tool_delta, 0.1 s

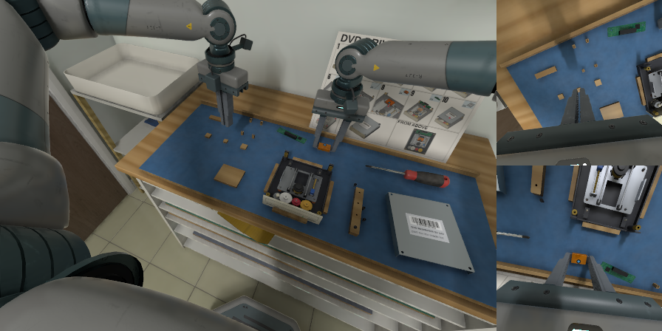R 237 476 480, 0 100 0, -94 0 33, 46. L -64 417 521, 0 100 0, 80 0 -60, 5. Camera 511, 0 77 64, 100 0 0

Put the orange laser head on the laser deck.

R500499500500500500454 L500500500500500500502
